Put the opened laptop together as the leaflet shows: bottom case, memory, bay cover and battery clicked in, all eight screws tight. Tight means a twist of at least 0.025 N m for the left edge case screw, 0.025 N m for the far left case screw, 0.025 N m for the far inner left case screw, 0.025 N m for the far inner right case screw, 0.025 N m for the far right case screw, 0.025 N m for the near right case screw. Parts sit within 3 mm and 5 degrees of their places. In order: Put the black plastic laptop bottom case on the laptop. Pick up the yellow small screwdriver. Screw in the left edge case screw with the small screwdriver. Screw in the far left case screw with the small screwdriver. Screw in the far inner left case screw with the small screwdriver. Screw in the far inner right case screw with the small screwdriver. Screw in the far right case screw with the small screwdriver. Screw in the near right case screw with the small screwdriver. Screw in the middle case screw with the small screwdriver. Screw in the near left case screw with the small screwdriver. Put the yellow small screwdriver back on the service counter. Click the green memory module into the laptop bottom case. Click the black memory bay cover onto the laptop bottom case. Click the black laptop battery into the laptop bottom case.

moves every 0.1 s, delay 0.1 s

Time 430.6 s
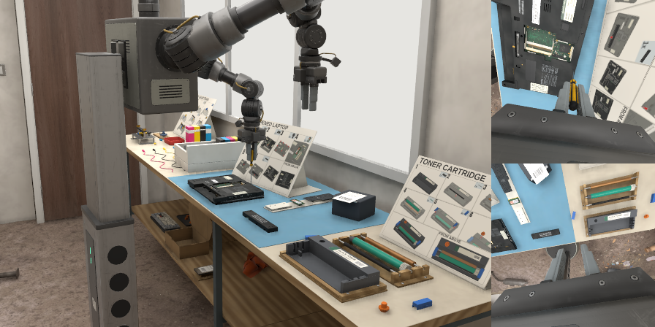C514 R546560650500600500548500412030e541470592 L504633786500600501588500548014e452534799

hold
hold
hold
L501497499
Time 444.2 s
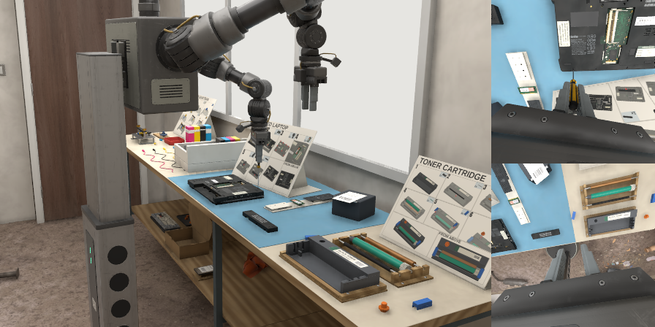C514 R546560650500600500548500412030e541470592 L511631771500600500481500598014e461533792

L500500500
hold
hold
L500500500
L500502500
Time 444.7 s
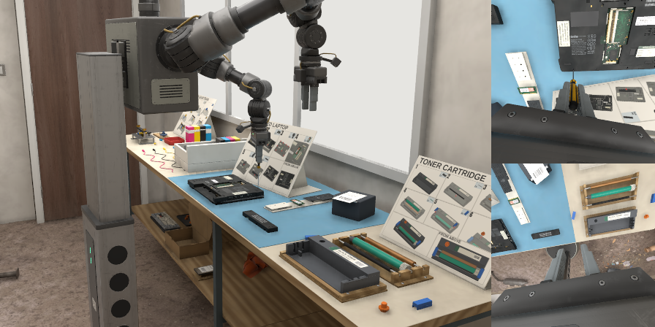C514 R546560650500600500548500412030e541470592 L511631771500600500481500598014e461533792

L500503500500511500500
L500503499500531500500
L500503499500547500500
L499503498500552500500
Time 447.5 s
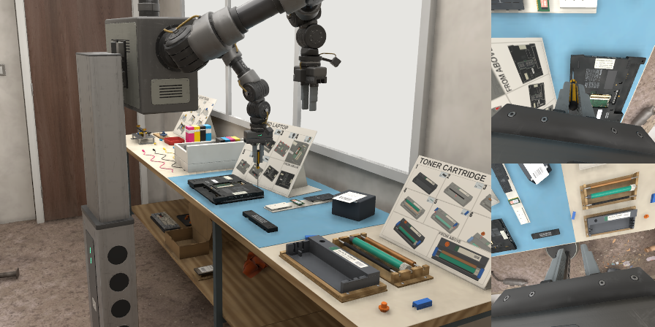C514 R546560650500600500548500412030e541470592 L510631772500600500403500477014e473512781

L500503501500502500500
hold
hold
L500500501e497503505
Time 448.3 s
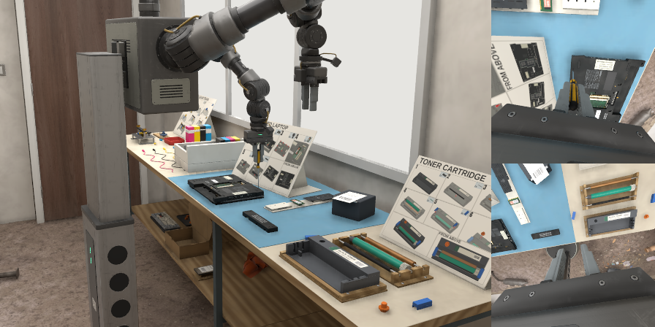C514 R546560650500600500548500412030e541470592 L510631771500600500408500461014e470515785

L497500500500440500500
L499500499500439500500
L500500498500439500500
L500500498500439500500
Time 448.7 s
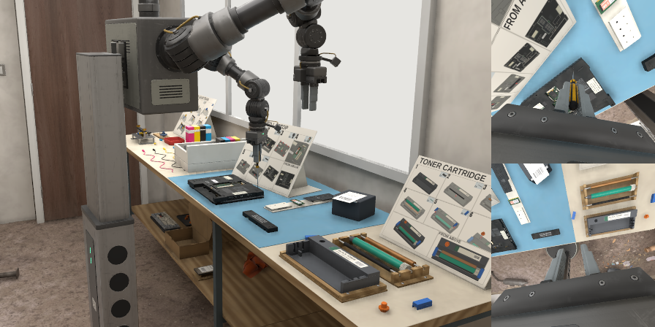C514 R546560650500600500548500412030e541470592 L509631772500600500469500405014e464525791

L500500497500440500500
L500500498500439500500
L500500499500439500500
L500501498500439500500e498511499
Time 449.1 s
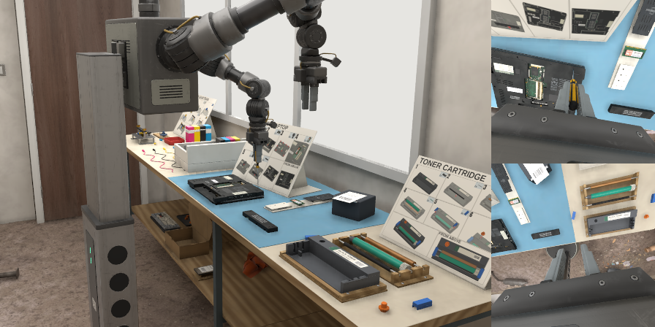C514 R546560650500600500548500412030e541470592 L510631771500600500551500414014e461531793

L502500498500439500500
L503500499500439500500
L502500500499440500500
L501500500500439500500
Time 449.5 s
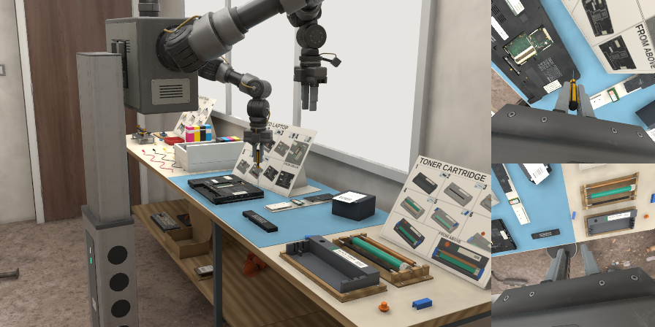C514 R546560650500600500548500412030e541470592 L510631770500600500598500482014e460536792

L501500500500439500500e501504498
L501500501500439500500e501501499
L502500501500438500500e502497499
L501500502499439500500
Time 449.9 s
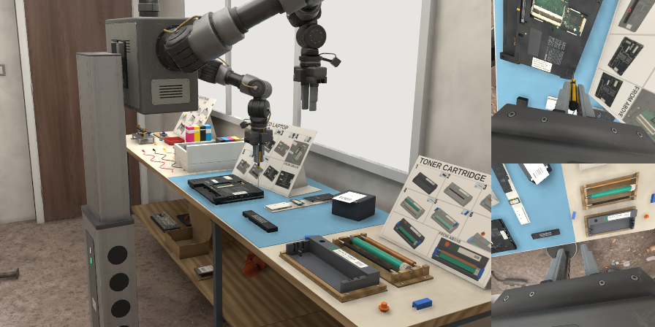C514 R546560650500600500548500412030e541470592 L511631771500600500578500563014e460539792

L501500501500439500500e501500499
L500501501500439500500e499501500
L501501501500443500500e500501499
L499502502499462500500
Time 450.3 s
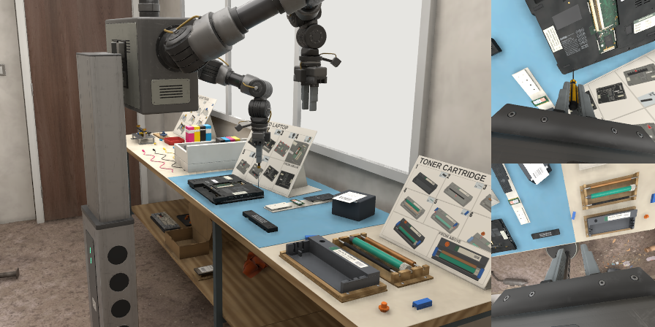C514 R546560650500600500548500412030e541470592 L511631771500600500504500600014e460539792

L500503500500488500500
L500503499500521500500
L500503499500546500500
L499503498500559500500
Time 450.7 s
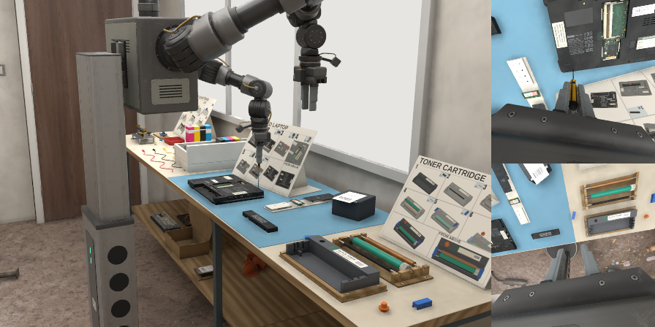C514 R546560650500600500548500412030e541470592 L511631771500600500501500600014e460539791

L499503498500562500500e505487500
L498503499500563500500
L498503499500563500500
L498503500500562500500
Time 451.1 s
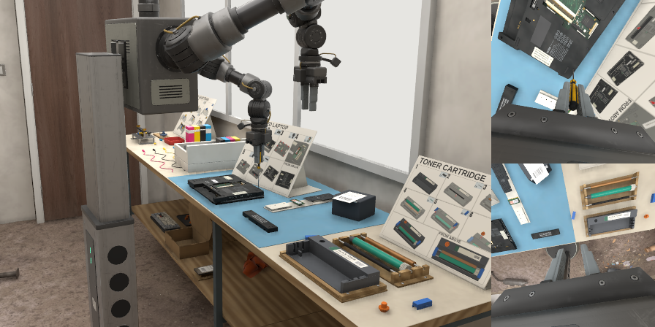C514 R546560650500600500548500412030e541470592 L511631770500600500576500565014e461534792

L497503499501562500500e507486497
L497503500501562500500
L498503500501562500500
L499503502500562501500
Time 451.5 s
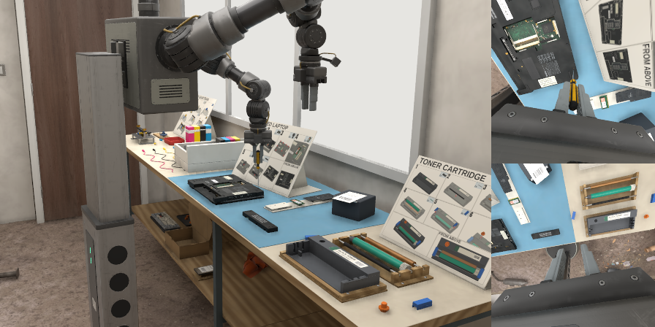C514 R546560650500600500548500412030e541470592 L510631770501600500599499486014e463529791

L499503502500563501500e508486494
L499503502500563500500
L498503502501563499500e503492498
L498503502501562499500e501499500
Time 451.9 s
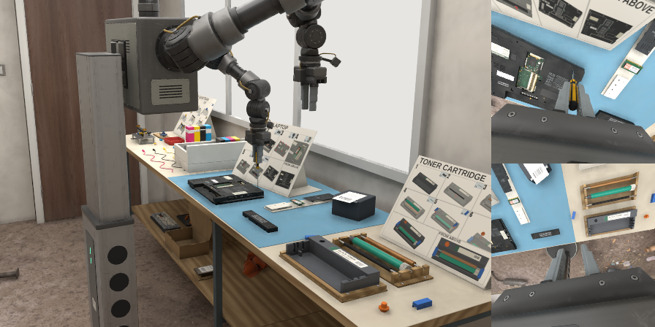C514 R546560650500600500548500412030e541470592 L510631771500600499554500416014e466523789

L500503503500563500500e498502501
L500503503500563500500e499504501
L501503503500562500500e498504501
L500503503500562499500e500503501
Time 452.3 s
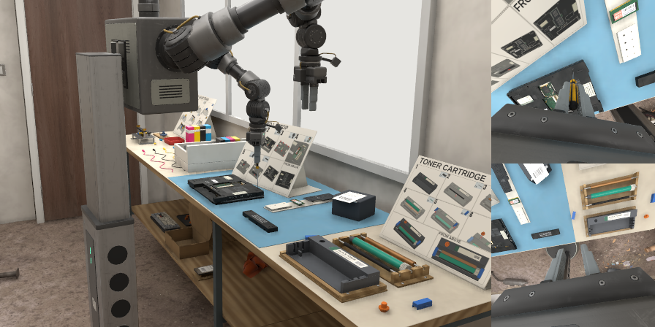C514 R546560650500600500548500412030e541470592 L509631771500600500472500404014e466522790

L501503502500563499500e501502500
L501503502500563499500e502500499
L502503501500558500500e500503499
L502503501500539500500
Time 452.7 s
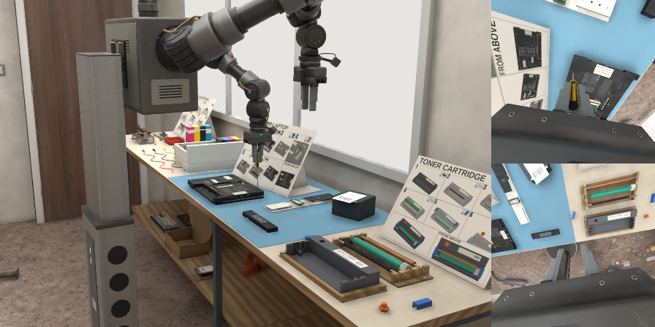C514 R546560650500600500548500412030e541470592 L510631772500600500409500458014e466522790

hold
L500503500500504499500
hold
hold
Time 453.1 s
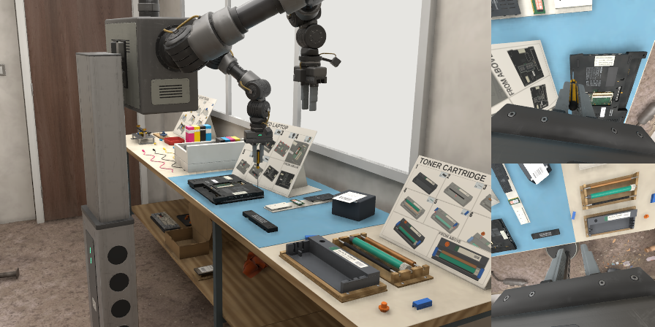C514 R546560650500600500548500412030e541470592 L510631772500600500402500480014e466522789

L500500500
L501498500500497500500
L500498500500477500500
L498498499500455500500
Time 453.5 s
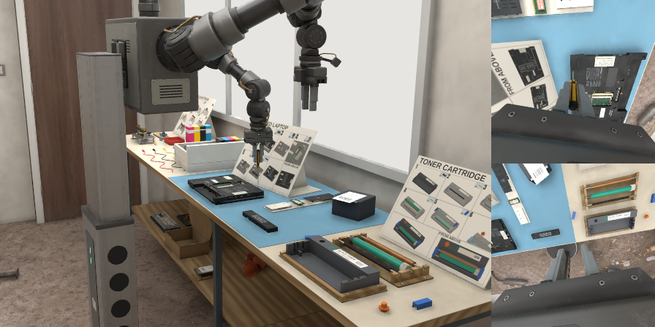C514 R546560650500600500548500412030e541470592 L510631772500600500403500476014e466522790

L498499499500442500500
L498500499500440499500
L499500499500439500500
L499500498500440500500
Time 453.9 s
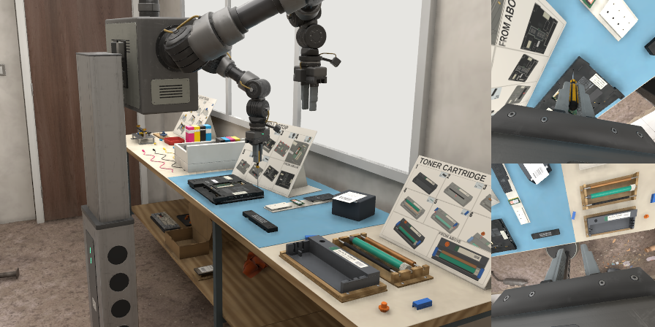C514 R546560650500600500548500412030e541470592 L510631772500600500449500414014e463527792

L500500498500438500500
L500501499500439500500
L500500499500439500500
L500500498500439500500
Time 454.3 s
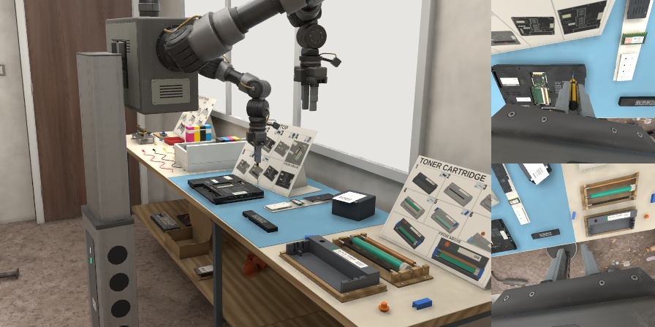C514 R546560650500600500548500412030e541470592 L510631771500600500532500405014e460533793

L501500499500439500500
L501500499500440500500e499506499
L501500499500439500500e501502499
L502499499500440500500e503499498
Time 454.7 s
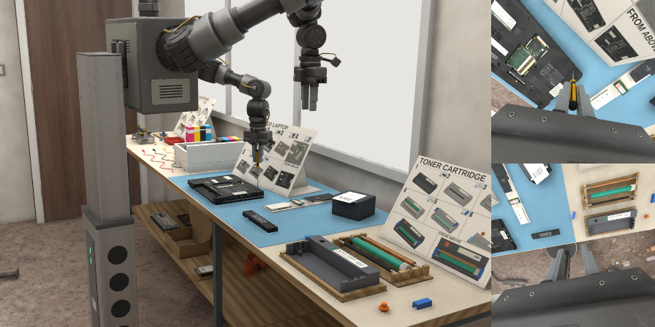C514 R546560650500600500548500412030e541470592 L510631770500600500593500462014e459538793

L502499500500439500500e502501498
L502500500500439500500e502500498
L501501500500438500500e500502499
L502500501500439500500e501499499
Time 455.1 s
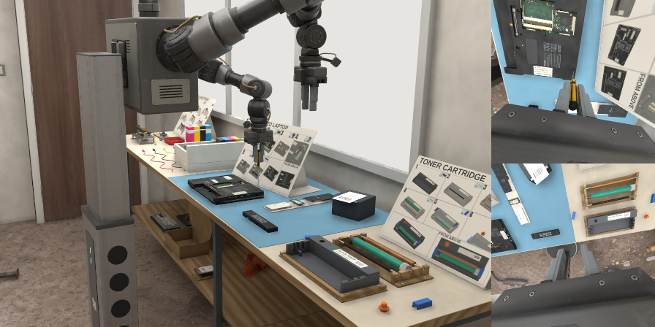C514 R546560650500600500548500412030e541470592 L511631770500600500589500545014e460538792

L501500501500439500500
L501500501500439500500e499500500
L500501502499439500500e498501501
L500500503499442500500e500497501
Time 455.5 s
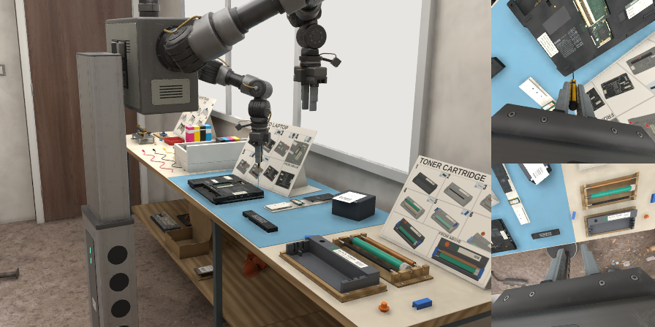C514 R546560650500600500548500412030e541470592 L511631771500600500525500597014e460539792

L499502501500462500500
L500503501500488500500
L500503499500521500500
L500503498500546500500e503490500
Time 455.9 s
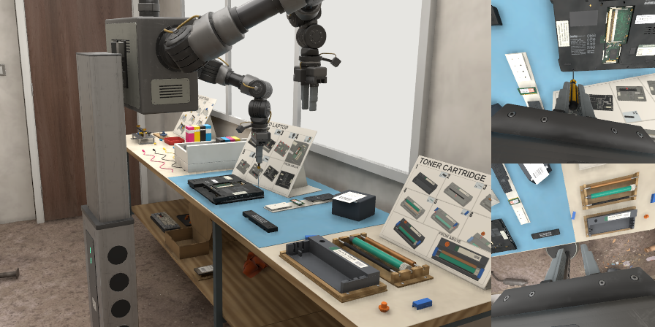C514 R546560650500600500548500412030e541470592 L511631772500600500485500599014e460539792

L500503498500559500500
L499503498500562500500
L498503498500562500500
L498503499500562500500
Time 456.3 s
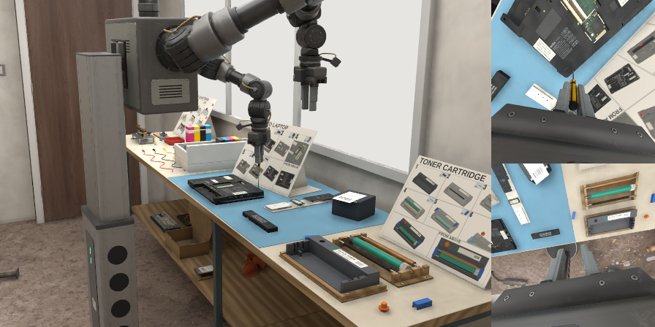C514 R546560650500600500548500412030e541470592 L511631771500600500559500580014e462534791

L497503499500563500500
L497503500500563500500
L499503500500562501500
L498503500501563501500e509485494
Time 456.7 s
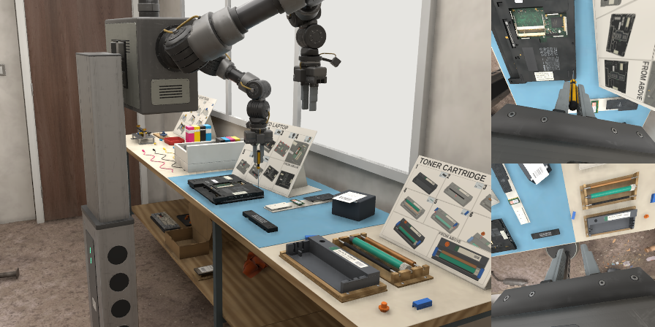C514 R546560650500600500548500412030e541470592 L510631770501600500600499508014e463530792

L497503500501563500500
L498503502500563500500
L498503503500562500500
L498503503500562500500e503495498
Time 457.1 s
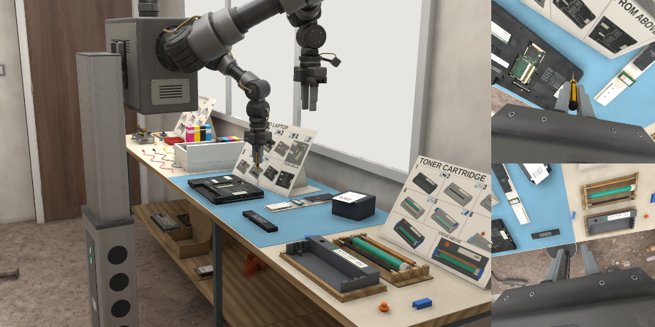C514 R546560650500600500548500412030e541470592 L510631770500600500571500430014e466524790

L499503502501563500500e499501500
L500503502501562500500e499503500
L500503502501562500500e499502500
L501503503500562500500e499501500
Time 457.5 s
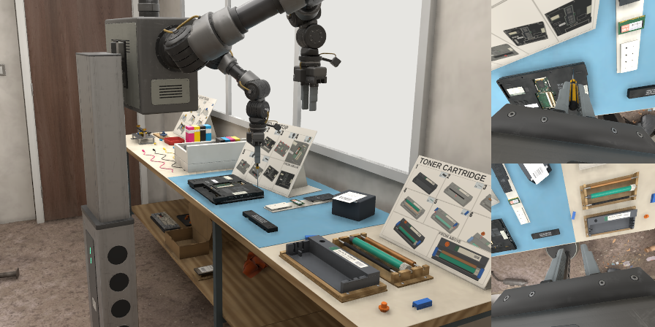C514 R546560650500600500548500412030e541470592 L510631771500600500493500400014e466523789

L501503503500562500500e498503501
L500503503500563499500
L500502502500562499500e500501501
L501502502500558500500
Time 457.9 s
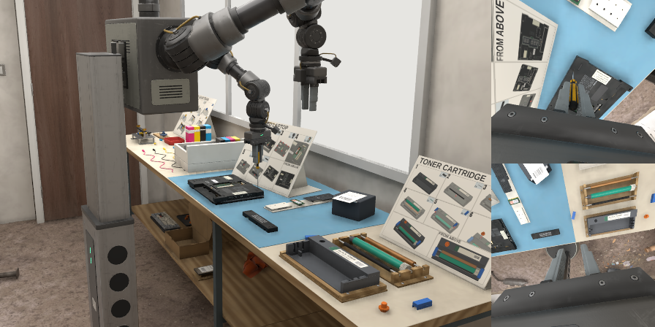C514 R546560650500600500548500412030e541470592 L510632772500600500419500441014e466522790

L501502502500538500500
L500502501
L500502500501503500500
hold
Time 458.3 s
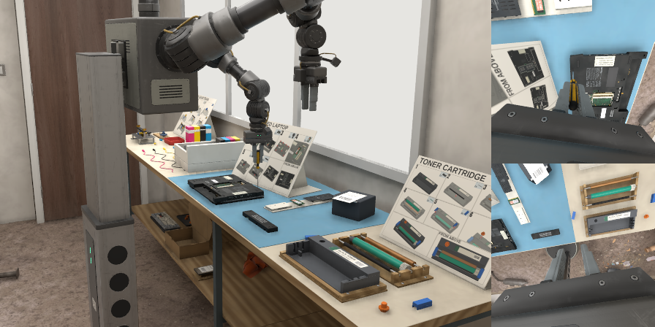C514 R546560650500600500548500412030e541470592 L510632772500600499402500480014e466521789

hold
L500500501
L500498501500496500500
L499497500500477500500
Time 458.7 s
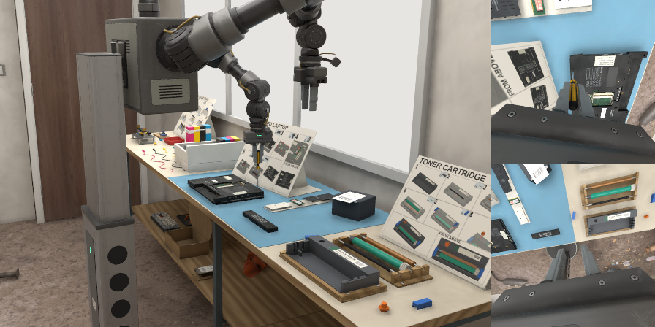C514 R546560650500600500548500412030e541470592 L510632772500600500402500480014e467521789

L499498499500455500500
L498499499500443500500
L499500499500440500500
L499500498500439500500
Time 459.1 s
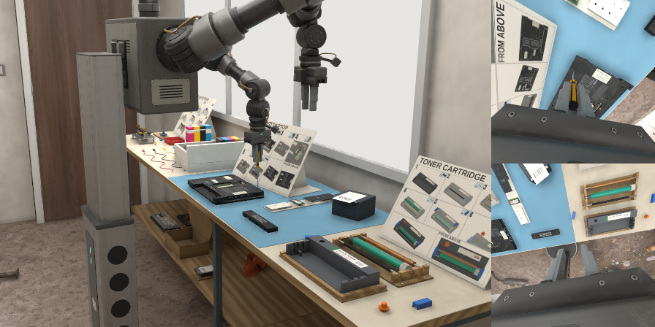C514 R546560650500600500548500412030e541470592 L510631772500600500432500427014e465524791

L499500498500439500500
L500500498500439500500
L500500499500439500500
L500500498500439500500
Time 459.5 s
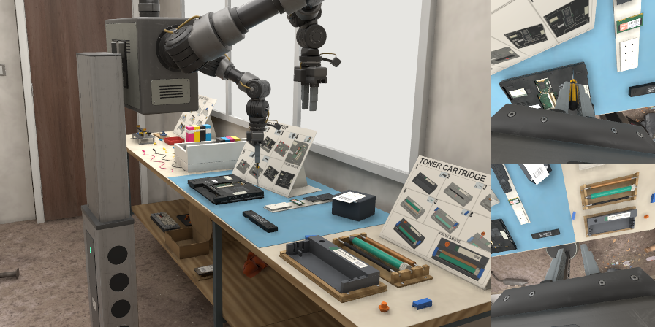C514 R546560650500600500548500412030e541470592 L510631771500600500511500401014e462531793

L500500499500439500500
L501500498500439500500
L501500499500439500500
L502500499500439500500e499507498
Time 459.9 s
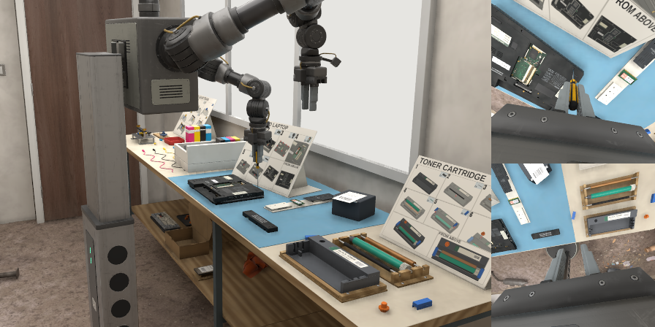C514 R546560650500600500548500412030e541470592 L510631770500600500582500443014e459537793

L502500500500440500500e502501498
L502500499500439500500e502499498
L501500500500439500500e501501499
L501500500500439500500e501499499
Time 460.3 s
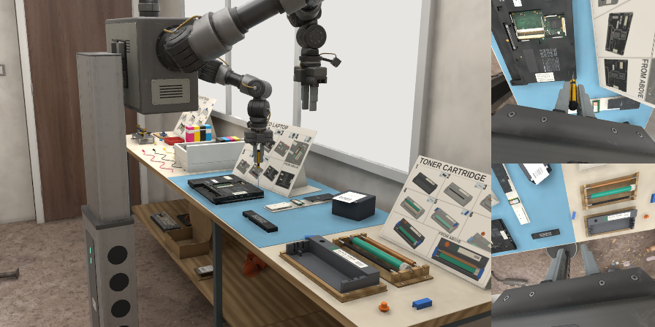C514 R546560650500600500548500412030e541470592 L511631770500600500597500525014e459538792

L501500502499439500500
L501500503499440500500e500500500
L500501502500439500500e500501500
L501500501500439500500e501499500
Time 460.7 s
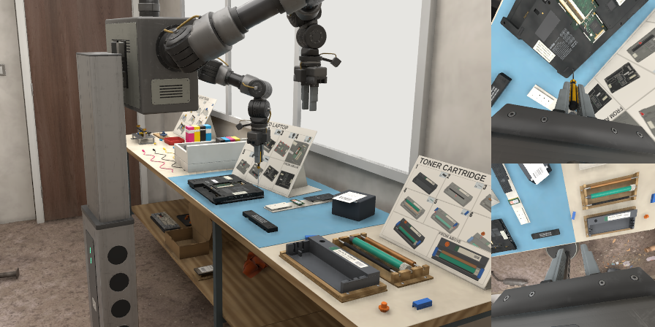C514 R546560650500600500548500412030e541470592 L511631771500600500544500590014e459539792

L500501500500443500500
L500502501500463500500e500502499
L499504500500489500500
L501502500500521500500
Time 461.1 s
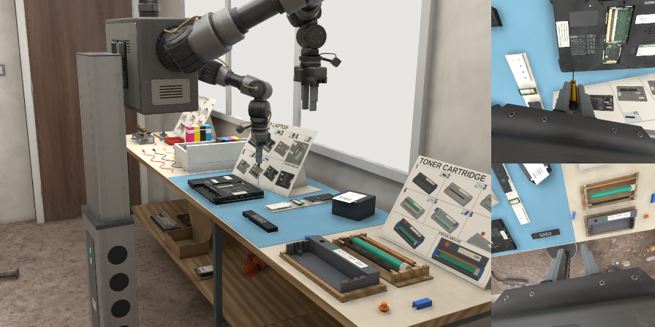C514 R546560650500600500548500412030e541470592 L511632771500600500482500598014e459540792

L501502499500546500500
L500502499500558500500
L499502499500561499500
L498502499500562499500
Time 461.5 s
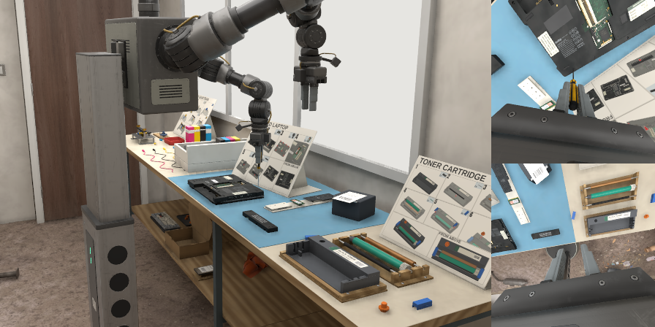C514 R546560650500600500548500412030e541470592 L511632771500600500541500591014e461537791

L499502499500563500500
L499502499500563500500
L499502499500562500500
L499502500500562500500e505485498
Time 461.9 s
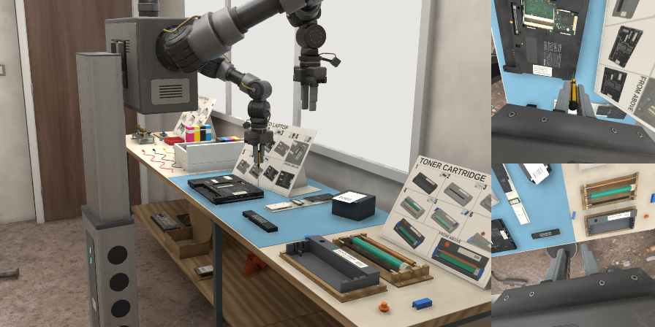C514 R546560650500600500548500412030e541470592 L511632770500600500596500528014e462533791

L498502500500562500500
L497502501500562499500
L497502501500563499500
L498502501500562500500e507484495
